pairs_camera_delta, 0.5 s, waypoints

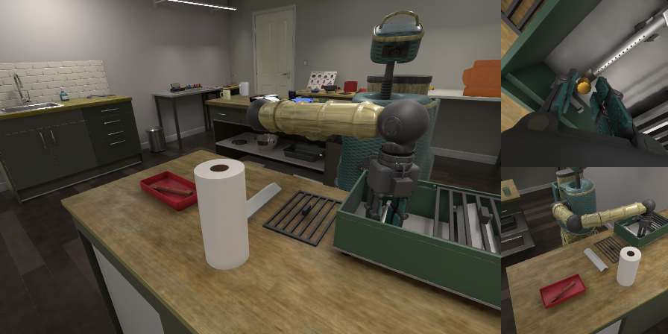R 302 126 584, 4 92 39, 100 -3 -4, 34. Camera 453, -4 -92 -39

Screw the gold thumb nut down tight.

position x=-1 y=+1 z=-1 rotation rx=+0.3 ry=+5.9 rz=+2.5 grip=-34
